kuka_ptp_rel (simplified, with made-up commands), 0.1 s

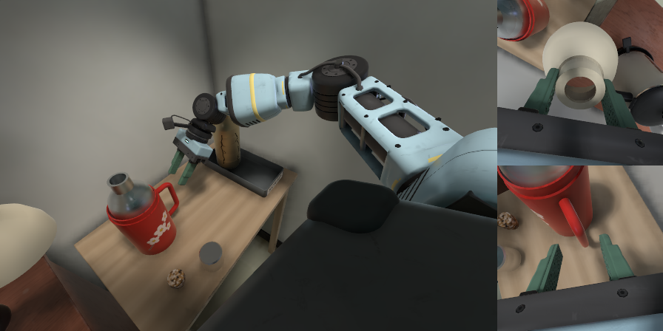R joints -57 140 66 78 141 -53 105, 595 -165 158, 1 66 -75, 100 0 1, 48. L joints 154 26 -108 91 -58 89 92, 499 121 369, 0 0 -100, -54 84 1, 52. Torso joints 399. Base. Camera 177 -56 567, 53 -49 -70, -68 -73 0

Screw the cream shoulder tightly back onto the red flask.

R: PTP_REL {A1 -0.58, A2 0.40, A3 -0.07, A4 -0.36, A5 0.00, A6 0.42, A7 -0.34}
L: PTP_REL {A1 -0.04, A2 -0.03, A3 -0.01, A4 -0.07, A5 -0.01, A6 0.01, A7 -0.05}
L: GRIP(39.2)
